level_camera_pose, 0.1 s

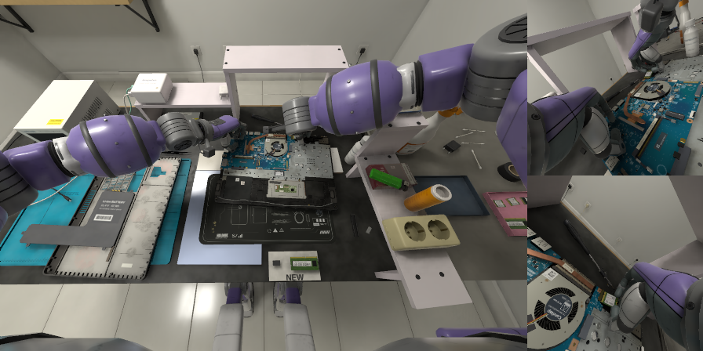R 128 474 394, 26 97 -1, 14 -3 99, 6, tips 15 30 106, 19 61 107, 5 40 107, -10 36 102. L -81 478 370, 27 96 10, -54 23 -81, 7, tips 18 -30 103, 18 -62 107, 7 -43 74, -10 -40 66. Base. Head 0 63. Camera 500, 0 89 46, 100 0 0
R532618348526597499514497599006t500500500i500500500m500500500r500500500 L480620343527596510446523419007t500500500i500500500m500500500r500500500 B500500500 E500500

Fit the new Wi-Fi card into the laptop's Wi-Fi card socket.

R531619349526597499513497599000t502504498i500497499 L479622342527596510446524420013t499506502r500500501 E500499
